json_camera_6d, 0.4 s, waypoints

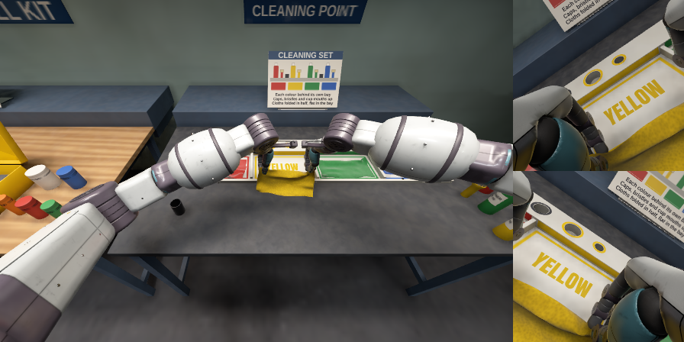R 218 -9 743, 0 77 64, 1 -64 77, 0, tips 21 55 150, 31 66 153, 6 68 153. L 32 -7 744, 0 78 63, 0 63 -78, 0, tips 22 -50 151, 30 -70 154, 6 -69 153. Base. Head 0 46. Camera 634, 0 -70 -72
{"right": {"position": [0.218, -0.009, 0.743], "rotation": [-1.000, -0.002, 0.005, 0.005, -0.638, 0.770], "gripper": 0.000, "thumb": [0.021, 0.055, 0.150], "index": [0.031, 0.066, 0.153], "middle": [0.006, 0.068, 0.153]}, "left": {"position": [0.032, -0.007, 0.744], "rotation": [1.000, 0.004, -0.001, -0.003, 0.629, -0.777], "gripper": 0.000, "thumb": [0.022, -0.050, 0.151], "index": [0.030, -0.070, 0.154], "middle": [0.006, -0.069, 0.153]}, "base": [0.000, 0.000, 0.000], "head": [-0.001, 0.799]}

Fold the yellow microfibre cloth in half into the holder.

{"right": {"position": [0.218, -0.024, 0.785], "rotation": [-1.000, -0.002, 0.006, 0.006, -0.641, 0.767], "gripper": 0.000, "thumb": [0.023, 0.064, 0.146], "index": [0.029, 0.057, 0.150], "middle": [0.006, 0.066, 0.152]}, "left": {"position": [0.032, -0.022, 0.786], "rotation": [1.000, 0.003, -0.001, -0.003, 0.633, -0.774], "gripper": 0.000, "thumb": [0.024, -0.064, 0.146], "index": [0.029, -0.059, 0.149], "middle": [0.006, -0.065, 0.151]}, "base": [0.000, -0.001, -0.001], "head": [0.001, 0.799]}
